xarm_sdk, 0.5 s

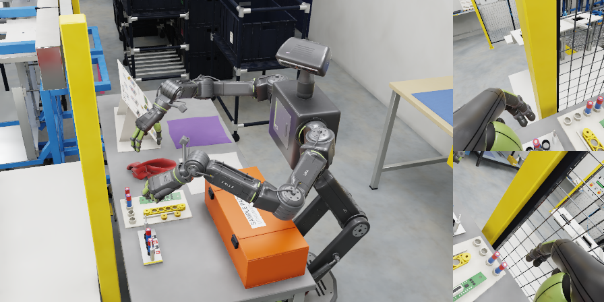R 606 -61 225, 8 4 -100, 90 43 9, 81, tips 15 0 125, 23 95 126, 6 96 125, -10 41 66, -22 39 59. L 609 244 230, 0 -44 -90, -100 0 0, 39, tips 15 -20 125, 24 -74 126, 6 -74 125, -10 -40 66, -22 -39 59. Base. Camera 758 1541 1257, -23 -80 -55, -97 25 3
right.set_servo_cartesian([606.4, -60.8, 224.7, 174.8, 0.0, 115.4])
right.set_gripper_position(715)
right.move_thumb(15.1, 0.0, 125.2)
right.move_index(23.4, 95.3, 125.7)
right.move_middle(6.0, 96.0, 125.5)
right.move_ring(-10.0, 40.5, 65.6)
right.move_little(-21.6, 39.2, 59.2)
left.set_servo_cartesian([609.0, 244.0, 229.6, 179.9, -26.0, -89.7])
left.set_gripper_position(347)
left.move_thumb(15.3, -19.9, 124.6)
left.move_index(23.8, -74.2, 125.7)
left.move_middle(6.2, -73.9, 125.4)
left.move_ring(-9.5, -40.1, 65.6)
left.move_little(-21.7, -39.4, 59.3)
base.move(0.0, 0.0, 0.0)

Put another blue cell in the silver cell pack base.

right.set_servo_cartesian([651.1, -14.6, 192.8, 177.7, 0.4, 112.2])
right.set_gripper_position(599)
right.move_thumb(15.1, 6.0, 124.6)
right.move_index(23.4, 87.1, 125.6)
right.move_middle(5.9, 87.8, 125.5)
right.move_ring(-10.0, 40.5, 66.6)
right.move_little(-20.5, 38.9, 59.6)
left.set_servo_cartesian([585.3, 233.7, 282.1, 179.9, -43.6, -89.6])
left.set_gripper_position(355)
left.move_thumb(15.3, -18.9, 124.6)
left.move_index(23.8, -74.5, 125.7)
left.move_middle(6.2, -74.9, 125.4)
left.move_ring(-9.5, -40.5, 64.8)
left.move_little(-21.5, -39.4, 59.4)
base.move(0.2, 0.2, 0.0)
